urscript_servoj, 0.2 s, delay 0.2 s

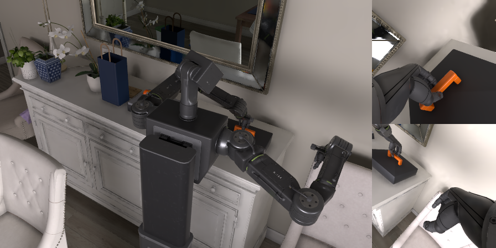R joints 106 124 -93 119 103 -68 -8, 306 -480 1151, -2 20 -98, 100 10 0, 22, tips 13 15 105, 13 63 106, 5 36 62, -8 34 55, -18 33 50. L joints 98 1 -113 87 59 -63 91, 535 -108 1052, 0 0 -100, -99 15 0, 13, tips 15 -26 104, 17 -52 106, 3 -51 105, -10 -50 102, -23 -48 92. Torso joints 840. Base. Camera -917 -451 2078, 74 35 -57, 45 -89 4
servoj([1.8568, 2.1572, -1.6314, 2.0779, 1.8053, -1.1905, -0.1335]) # right
rq_move(186) # right
set_thumb([0.013, 0.015, 0.105]) # right
set_index([0.013, 0.063, 0.106]) # right
set_middle([0.005, 0.036, 0.062]) # right
set_ring([-0.008, 0.034, 0.055]) # right
set_little([-0.018, 0.033, 0.050]) # right
servoj([1.7132, 0.0180, -1.9644, 1.5243, 1.0354, -1.1027, 1.5954]) # left
rq_move(213) # left
set_thumb([0.015, -0.026, 0.104]) # left
set_index([0.017, -0.052, 0.106]) # left
set_middle([0.003, -0.051, 0.105]) # left
set_ring([-0.010, -0.050, 0.102]) # left
set_little([-0.023, -0.048, 0.092]) # left
set_torso([0.840])
set_base([0.000, 0.000, 0.0000])

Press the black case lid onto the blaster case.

servoj([1.8568, 2.1586, -1.6317, 2.0798, 1.8047, -1.1900, -0.1331]) # right
rq_move(187) # right
set_little([-0.017, 0.033, 0.050]) # right
servoj([1.8836, 0.1039, -1.8482, 1.5912, 1.2203, -1.1881, 1.4675]) # left
rq_move(255) # left
set_thumb([0.016, -0.051, 0.093]) # left
set_index([0.017, -0.037, 0.100]) # left
set_middle([0.004, -0.044, 0.102]) # left
set_ring([-0.010, -0.048, 0.101]) # left
set_little([-0.023, -0.047, 0.092]) # left
set_base([0.000, 0.000, -0.0004])
